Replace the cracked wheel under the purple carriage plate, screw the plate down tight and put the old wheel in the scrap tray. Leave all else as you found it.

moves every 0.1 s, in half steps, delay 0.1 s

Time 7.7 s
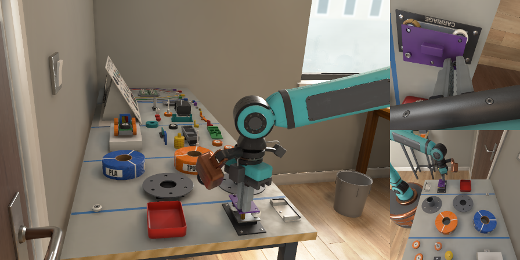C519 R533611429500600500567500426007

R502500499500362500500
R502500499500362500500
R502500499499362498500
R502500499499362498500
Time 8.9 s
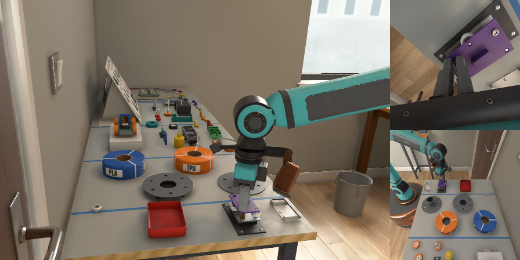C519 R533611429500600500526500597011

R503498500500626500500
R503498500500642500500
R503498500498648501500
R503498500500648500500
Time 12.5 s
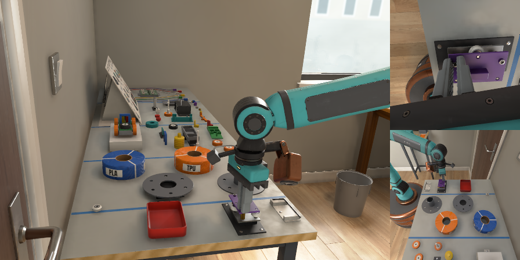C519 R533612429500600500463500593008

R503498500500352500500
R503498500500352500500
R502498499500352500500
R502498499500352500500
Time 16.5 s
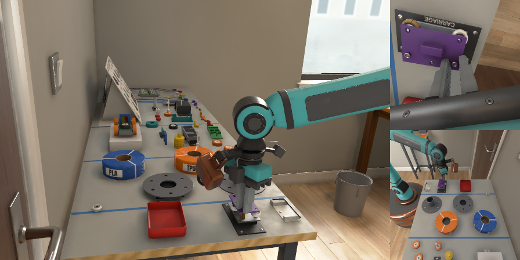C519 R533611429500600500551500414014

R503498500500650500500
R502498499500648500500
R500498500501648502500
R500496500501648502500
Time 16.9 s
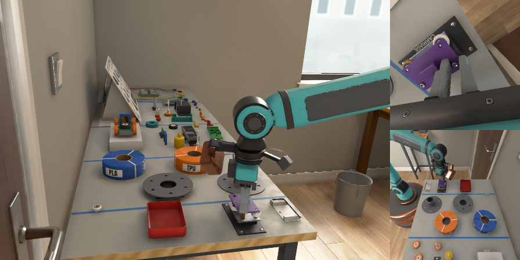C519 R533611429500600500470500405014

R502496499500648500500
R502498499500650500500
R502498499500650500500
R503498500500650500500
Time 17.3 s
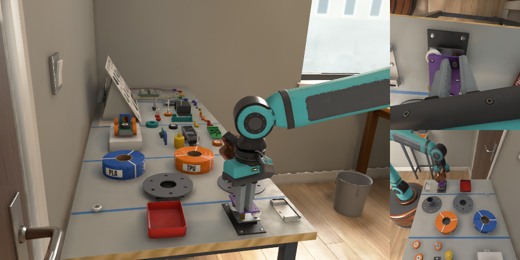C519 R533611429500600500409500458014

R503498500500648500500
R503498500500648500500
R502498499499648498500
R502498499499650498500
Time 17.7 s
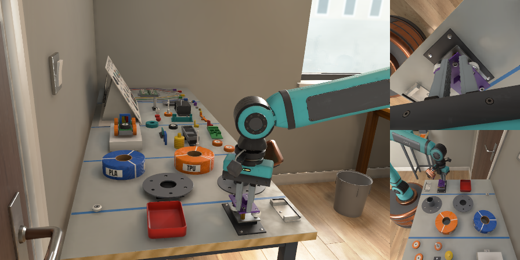C519 R533611429499600500405499530014

R500498500499650498500
R501498502500642500500
R501498502500602500500
R503498500500558500500
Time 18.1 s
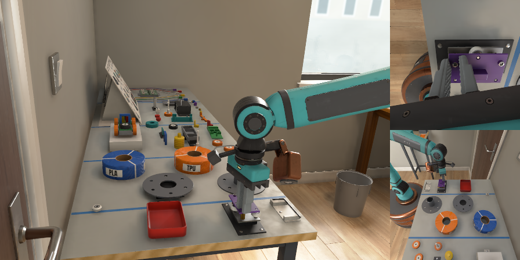C519 R533611429500600500466500594014

hold
hold
R502496499
hold
R502496499500474500486
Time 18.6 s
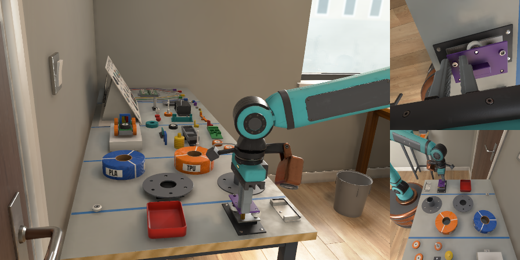C519 R533611429500600500482500598014

R502498499500430500500
R502498499500388500500
R502498499500364500500
R502498499500354500500
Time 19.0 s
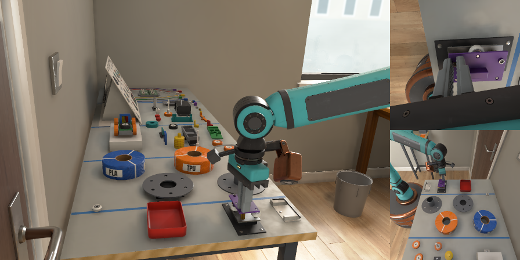C519 R533611429500600500454500589007

R502498499500352500500
R502498499500350500500
R502498499500350500500
R502498499498350501500
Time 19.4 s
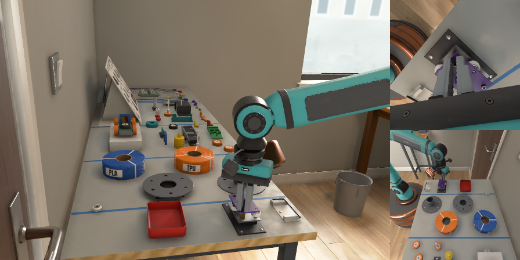C519 R533611429501600500404501527007

R502498499498352501500
R502498499498352501500
R502498499500352503500
R502498499500350503500
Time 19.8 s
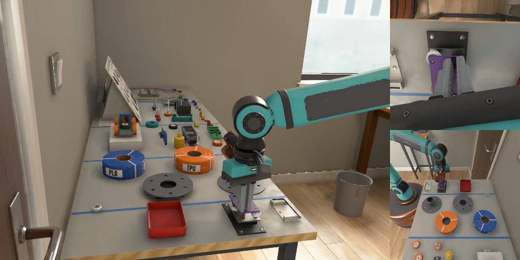C519 R533611429501600500416501446007

R502498499498350501500
R502498499500350500500
R502498499500352500500
R502498499498352501500
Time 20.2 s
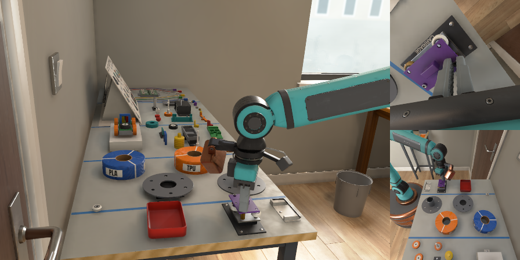C519 R533611429500600500484500401007

R502498499498352501500
R502498499498350501500
R502498499500350500500
R502498499500350500500
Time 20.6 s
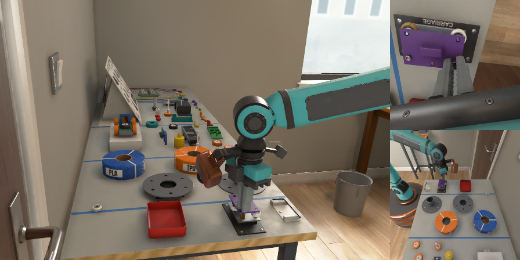C519 R533611429500600500562500422007

R502498499500352500500
R502498499499352498500
R502498499499352498500
R502498499499352498500
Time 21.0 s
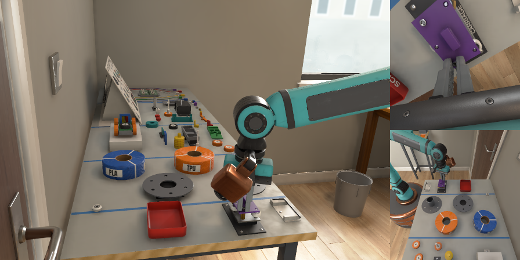C519 R533611429500600500600500494007

R502498499500350500500
R502498499500350500500
R502498499500350500500
R502498499500376500500
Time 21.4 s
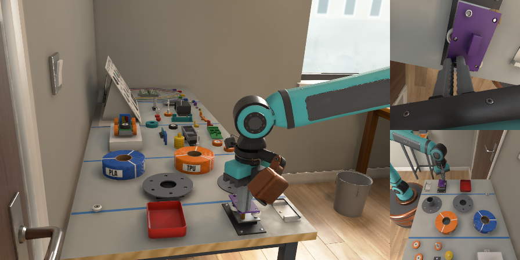C519 R533611429500600500571500570007

R502498499500420500500
R502498499500488500510
R502498499500558500507
R502498499500608500500
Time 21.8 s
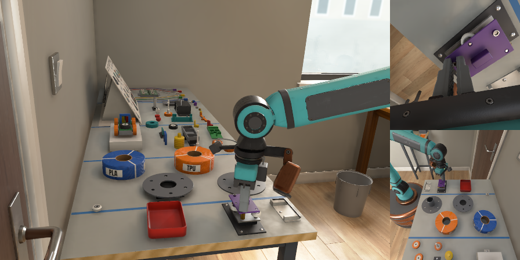C519 R533611429500600500526500596010

R503496500500636500500
R503496500500646500500
R503498500500648500500
R503498500500650500500
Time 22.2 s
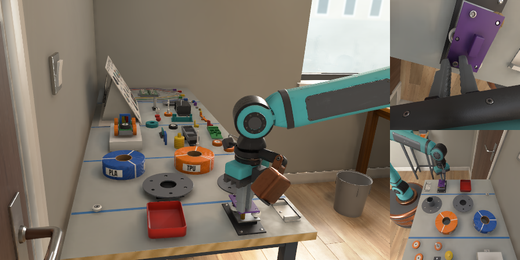C519 R533611429500600500580500560014

R500498500500650500500
R502498499500650500500
R502498499501648502500
R503498500501648502500
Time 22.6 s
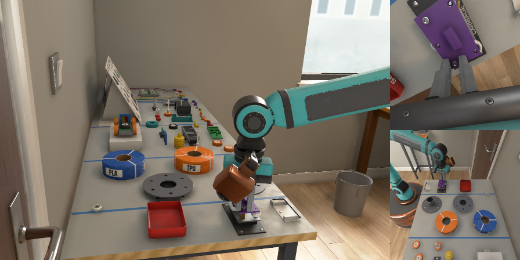C519 R533611429501600500598499480014

R503498500501648502500
R503498500500650500500
R502498499500650500500
R502496499500650500500
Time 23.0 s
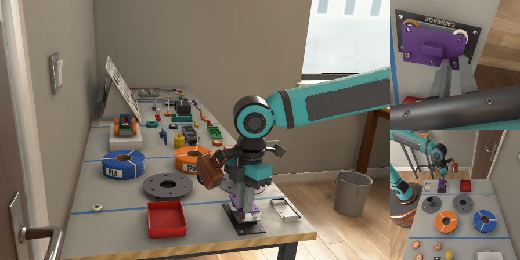C519 R533611429500600500551500414014

R502496499501648502500
R502496499501648502500
R502498499500648500500
R500498500500648500500
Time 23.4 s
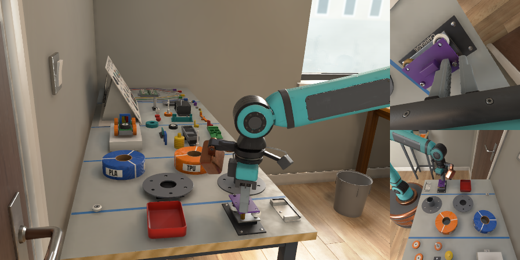C519 R533611429500600500470500405014

R501498502500650500500
R503498500500650500500
R503498500500650500500
R502498499500648500500
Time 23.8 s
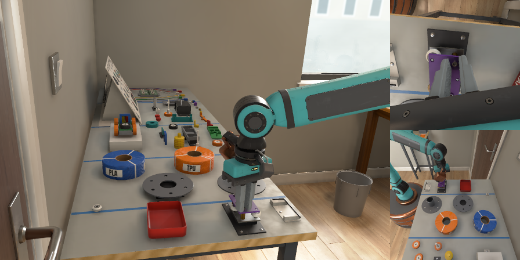C519 R533611429500600500409499458014

R502498499499648498500
R502498499499648498500
R502498499499650498500
R502498499500650500500
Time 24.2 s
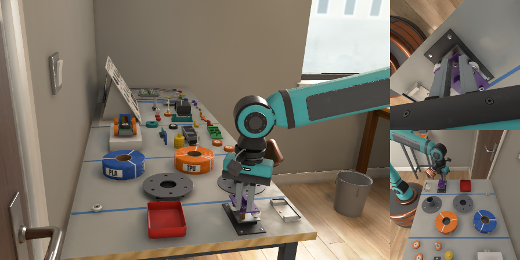C519 R533611429500600500408500539014

R503498500500648500500
R503498500500624500500
R501498502500580500500
hold
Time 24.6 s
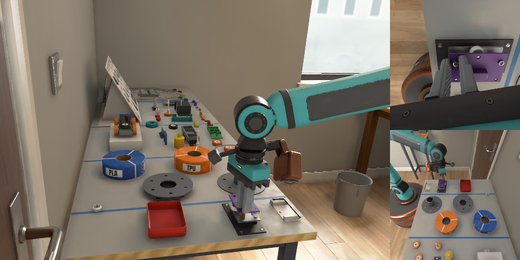C519 R533611429500600500466500594014

hold
hold
hold
R502496499500452500486
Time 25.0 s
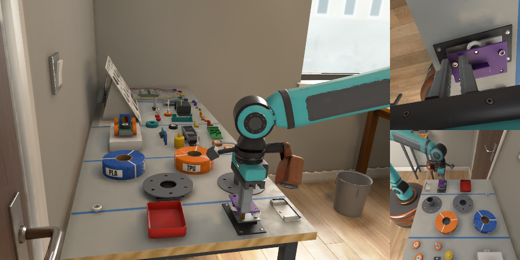C519 R533611429500600500482500598014

R502496499500406500500
R502496499500370500500
R502498499500356500500
R502498499500352500500
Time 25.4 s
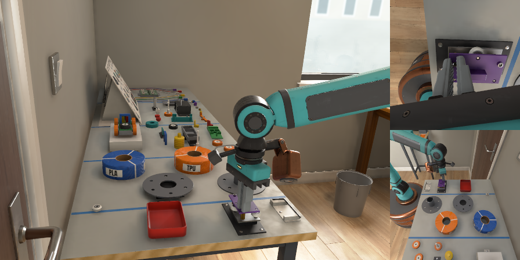C519 R533611429500600500454500589008

R502498499500350500500
R502498499500352500500
R503496500501352502500
R502496499501352502500
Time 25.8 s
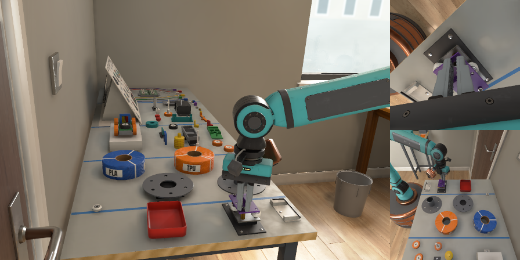C519 R533611429500600500401500516007

R502496499501350502500
R502496499500350500500
R502496499498350501500
R502496499498352501500
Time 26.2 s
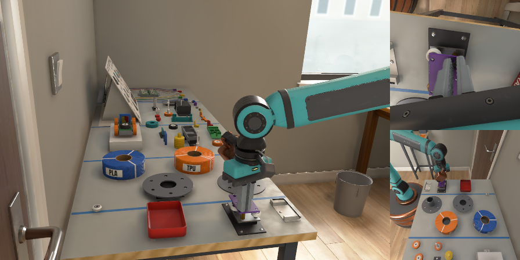C519 R533611429500600500422500437007

R502496499498352501500
R502496499498352501500
R502496499498350501500
R502496499498350501500
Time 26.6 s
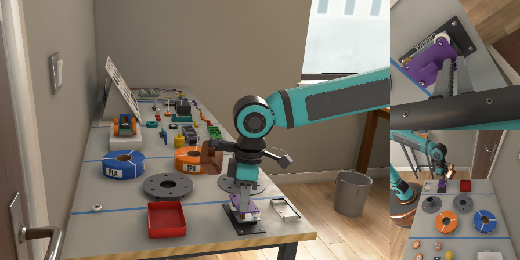C519 R533611429500600500494500400007

R502496499500350500500
R502496499500352500500
R502496499500352500500
R502496499498352501500
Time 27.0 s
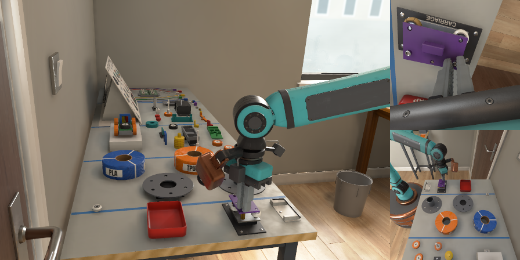C519 R533611429500600500570500429007

R502496499498352501500
R502496499499350498500
R502496499500350500500
R502496499500350500500
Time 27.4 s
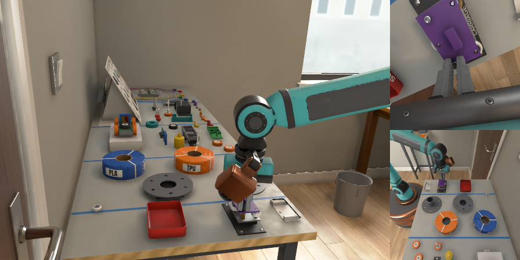C519 R533611429499600500600501504007

R502496499500352500500
R502496499500352500500
R502496499502358499500
R502496499500398500500
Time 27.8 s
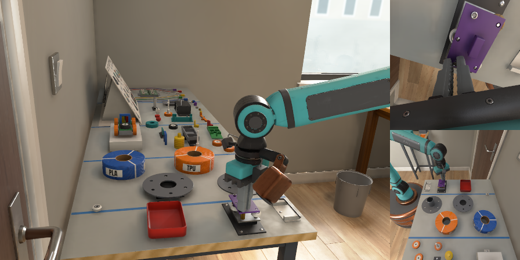C519 R533611429500600500564501577007

R502496499500450500510
R502496499500524500507
R502496499502584499500
R503498500502626499500
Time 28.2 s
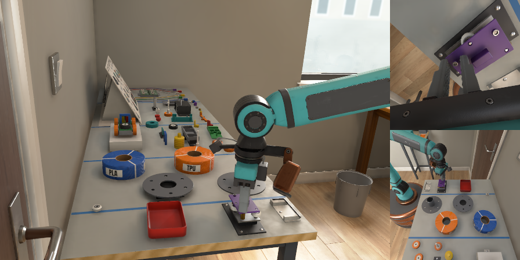C519 R533610429500600500530501596017

R503498500500642500500
R503498500500648500500
R503498500500648500500
R502498499500650500500
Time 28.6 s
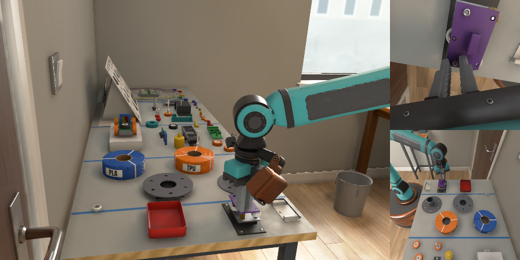C519 R533610429500600500586500551014

R502498499500650500500
R502498499501650502500
R503498500501648502500
R503498500501648502500
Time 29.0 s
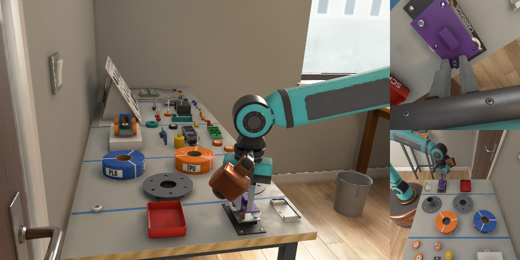C519 R533610429501600500598499480014

R503498500500648500500
R500498500500650500500
R500498500500650500500
R502498499501650502500
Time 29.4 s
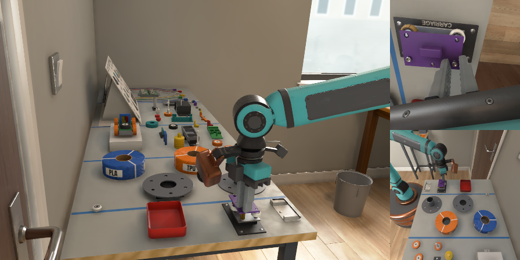C519 R533611429501600500542499409014

R502498499501648502500
R502498499500648500500
R502498499500648500500
R503498500502650499500
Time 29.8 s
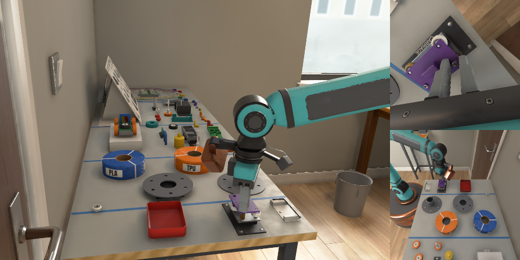C519 R533611429500600500460499408014

R503496500502650499500
R503496500502648499500
R502498499500648500500
R502498499500648500500
